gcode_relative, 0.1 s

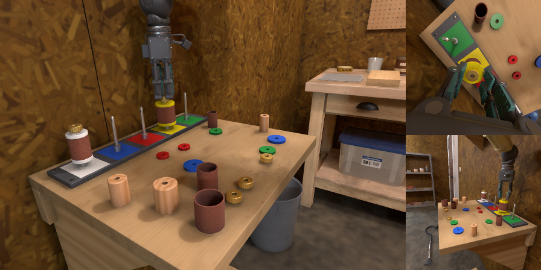R 885 -502 1007, 1 0 -100, -22 98 0, 39. Base. Camera 631 208 1165, 19 -91 -37, -98 -19 -4

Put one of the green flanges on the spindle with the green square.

G91 G1 X-5.1 Y-0.5 Z6.2 A0.2 B0.0 C3.9 S38.9
